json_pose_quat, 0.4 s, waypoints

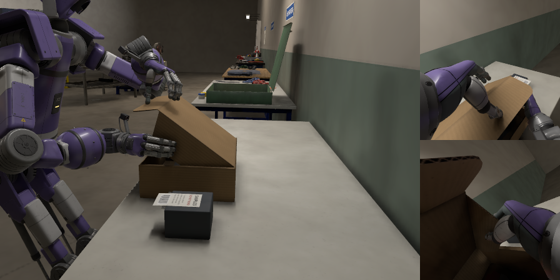R 482 -186 970, 98 16 -14, 19 -95 24, 0, tips 13 38 124, 20 53 125, 3 50 125, -12 50 120. L 426 -82 1092, 6 -42 -91, -88 41 -25, 81, tips 16 2 124, 21 -94 125, 4 -95 125, -13 -95 122. Base. Camera 685 -1187 1251, -9 96 -25, 100 9 1
{"right": {"position": [0.482, -0.186, 0.970], "rotation": [0.027, 0.740, 0.150, 0.656], "gripper": 0.000, "thumb": [0.013, 0.038, 0.124], "index": [0.020, 0.053, 0.125], "middle": [0.003, 0.050, 0.125], "ring": [-0.012, 0.050, 0.120]}, "left": {"position": [0.426, -0.082, 1.092], "rotation": [0.085, 0.508, -0.834, 0.199], "gripper": 0.081, "thumb": [0.016, 0.002, 0.124], "index": [0.021, -0.094, 0.125], "middle": [0.004, -0.095, 0.125], "ring": [-0.013, -0.095, 0.122]}, "base": [0.000, 0.000, 0.000]}

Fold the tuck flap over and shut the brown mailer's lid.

{"right": {"position": [0.482, -0.186, 0.972], "rotation": [0.028, 0.739, 0.150, 0.656], "thumb": [0.016, 0.059, 0.116], "index": [0.020, 0.043, 0.121], "middle": [0.004, 0.046, 0.123]}, "left": {"position": [0.426, -0.082, 1.087], "rotation": [0.081, 0.506, -0.834, 0.205], "gripper": 0.082, "thumb": [0.012, 0.002, 0.124], "index": [0.021, -0.095, 0.125]}}
